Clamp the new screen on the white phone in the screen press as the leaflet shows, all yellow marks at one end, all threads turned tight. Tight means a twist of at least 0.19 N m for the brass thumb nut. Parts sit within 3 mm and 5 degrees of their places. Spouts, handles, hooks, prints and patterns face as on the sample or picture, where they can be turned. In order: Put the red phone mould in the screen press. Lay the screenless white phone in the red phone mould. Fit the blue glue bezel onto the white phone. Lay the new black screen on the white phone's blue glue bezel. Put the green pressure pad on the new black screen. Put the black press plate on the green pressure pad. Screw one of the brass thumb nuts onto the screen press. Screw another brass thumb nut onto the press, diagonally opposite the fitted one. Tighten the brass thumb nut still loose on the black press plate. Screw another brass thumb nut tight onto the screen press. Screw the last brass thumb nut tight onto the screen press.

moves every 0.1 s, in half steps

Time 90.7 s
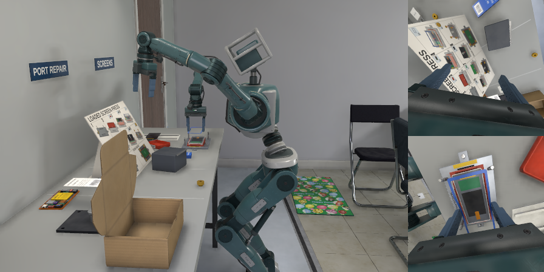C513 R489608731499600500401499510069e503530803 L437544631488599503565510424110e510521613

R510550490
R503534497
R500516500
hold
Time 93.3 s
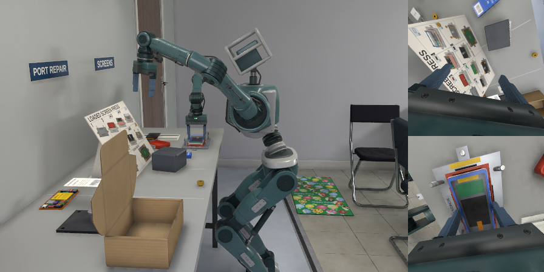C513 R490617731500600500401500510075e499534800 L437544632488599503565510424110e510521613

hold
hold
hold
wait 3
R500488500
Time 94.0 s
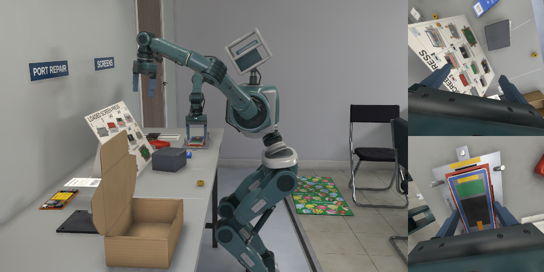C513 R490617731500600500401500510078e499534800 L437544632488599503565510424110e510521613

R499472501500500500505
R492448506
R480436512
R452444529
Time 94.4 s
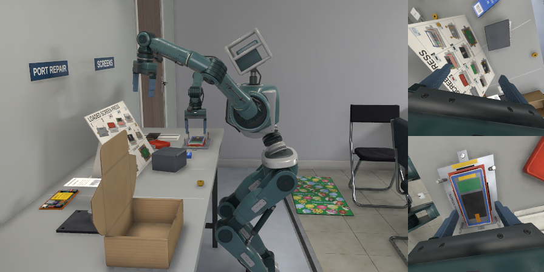C513 R488608732500600500401500510083e502531803 L437544632488599503565510424110e510521613

R426464545
R409484556500498500500
R403496559e503518523
R402500561501498501500
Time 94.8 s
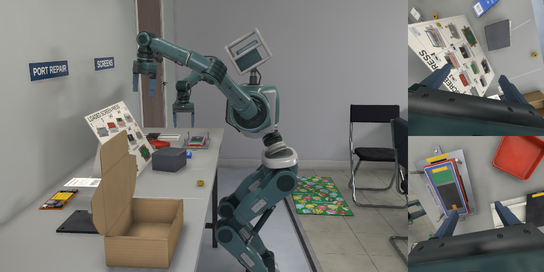C513 R473603741501600500400501509083e504535809 L437544632488599503565510424110e510521613

R403498559501498501500
R402500561501498501500
R402500561501498501500
R403500559
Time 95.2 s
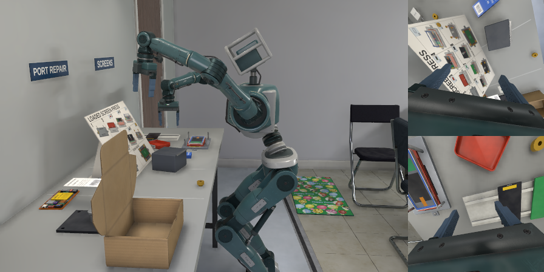C513 R450603756501600500400501508083e501540809 L437544632487599503565510424110e510521613

R403502559499498501500
R407512555
R417524548501498501500e473526465
R445542530501498501500
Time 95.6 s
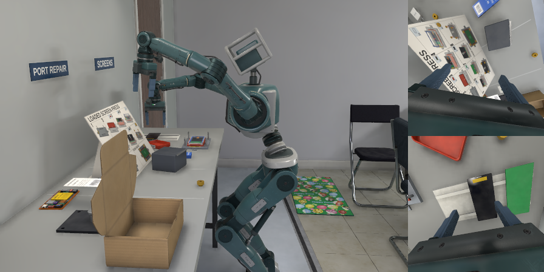C513 R432604767501600499400501507083e496546804 L437544632487599503565510424110e510520613

R475552512
R492546503
R497528500
R499514499
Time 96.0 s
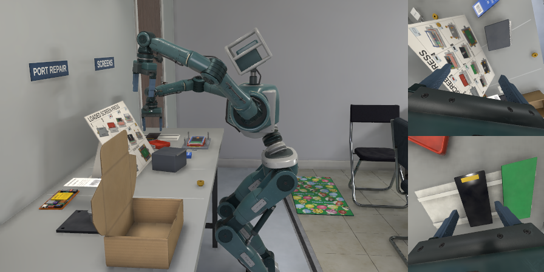C513 R427614770500600500400500506083e494550803 L437544632488599503565510424110e510520613

hold
hold
hold
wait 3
R500506500
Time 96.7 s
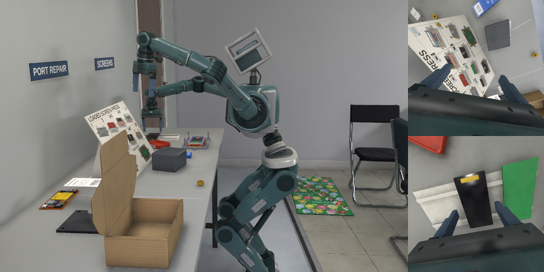C513 R427615770500600500400500506083e494551803 L437544632488599503565510424110e510520613

R500514500
R500524500
R500530500
R500524500
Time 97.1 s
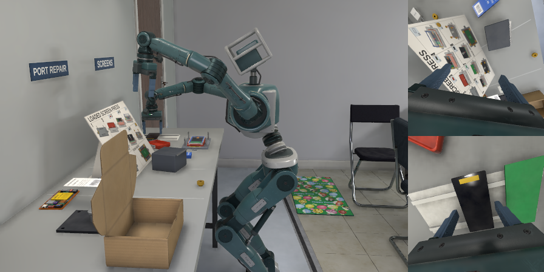C513 R427618770500600500400500506083e494553803 L437544632488599503565510424110e510520613

R500516500
hold
hold
hold
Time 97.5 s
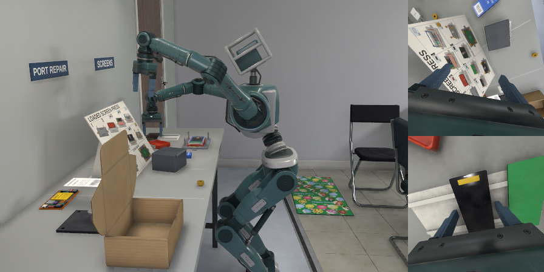C513 R427621770500600500400500506083e493554803 L437544632488599503565510424110e510520613

R500500500500500500485
hold
hold
hold
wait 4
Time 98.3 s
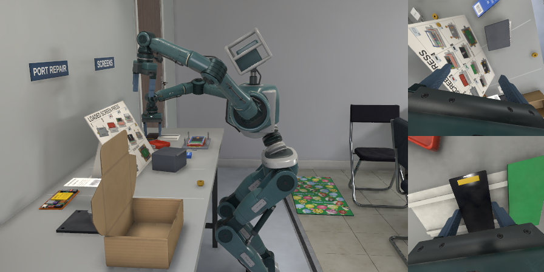C513 R427621770500600500400500506070e493554803 L437544632488599503565510424110e510520613

R500486500
R500468500
R504438499
R514418494500502500500
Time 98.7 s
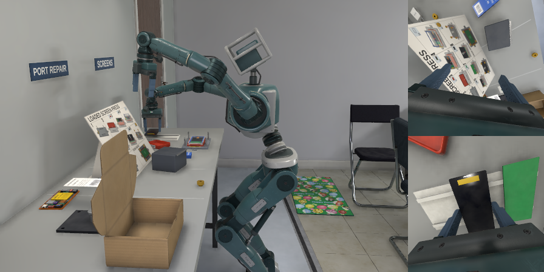C513 R428612769500600500400500506070e494551803 L437544632488599503565510424110e510520613

R539420477
R566440458e527450521
R586468447500502500500
R598490439
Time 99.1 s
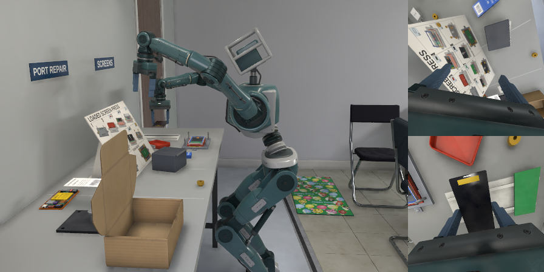C513 R439602762499600500400499507070e499541807 L437544632488599503565510424110e510520613

R602502438
R604502436501502499500
R605502435e513474498
R604502434499502499500e511470491
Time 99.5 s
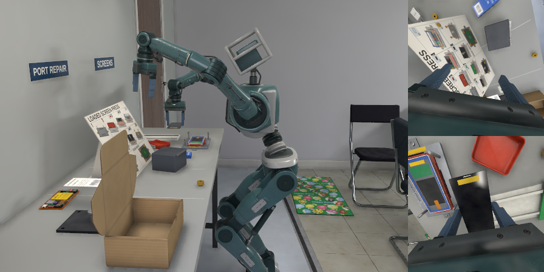C513 R464602747499600501400499509070e503536810 L437544632488599503565510424110e510520613

R602502435499502499500
R601504436499502499500
R598514439
R584528448499502499500
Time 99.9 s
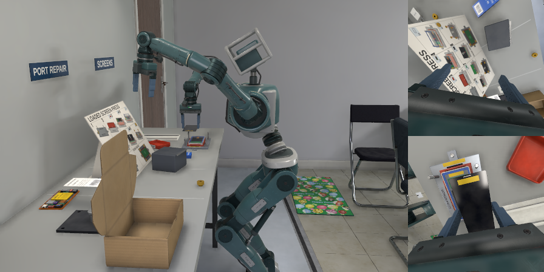C513 R485604734499600500400499510070e504531805 L437544632488599503565510424110e510521613

R556544462
R525556483e483510475
R508550494
R503532500
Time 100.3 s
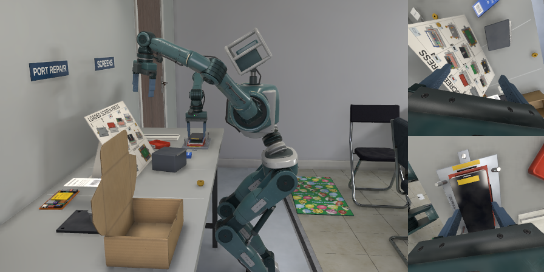C513 R490614730500600500401500511070e500532800 L437544632488599503565510424110e510521613

R500514500
hold
hold
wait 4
R500502500
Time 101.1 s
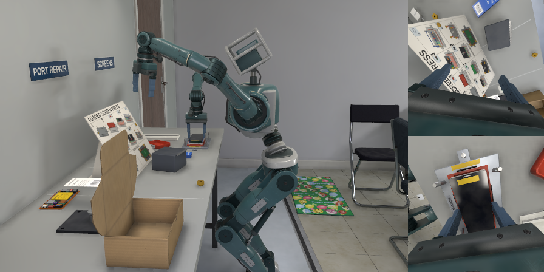C513 R490615730500600500401500510070e500533800 L437544632488599503565510424110e510521613

R501504501501500499500
R501506501
R500508500
R500510500
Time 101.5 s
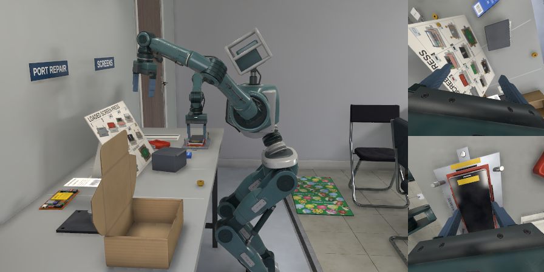C513 R490616730500600500401500510070e499534800 L437544632488599503565510424110e510521613

R500510500
R500508500
R500504500
R500500500
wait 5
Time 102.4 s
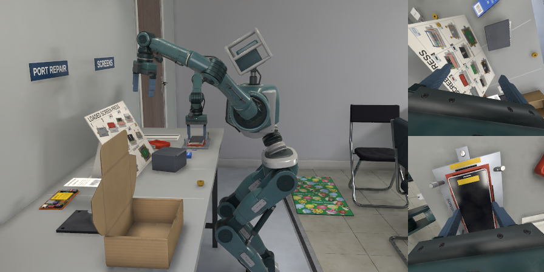C513 R490617730500600500401500510070e499534799 L437544632488599503565510424110e510521613

R500500500500500500508
hold
hold
hold
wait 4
